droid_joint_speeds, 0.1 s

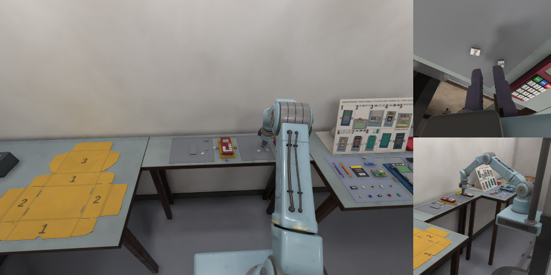R joints 13 59 -4 71 -11 59 -80, 679 -164 855, -1 0 -100, 73 -69 -1, 14. Torso joints 542. Camera 23 180 1536, 73 -3 -68, -5 -100 0

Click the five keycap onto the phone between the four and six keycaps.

[0.10, 0.09, -0.03, -0.10, 0.11, -0.07, 0.15, 0.80, 0.000]
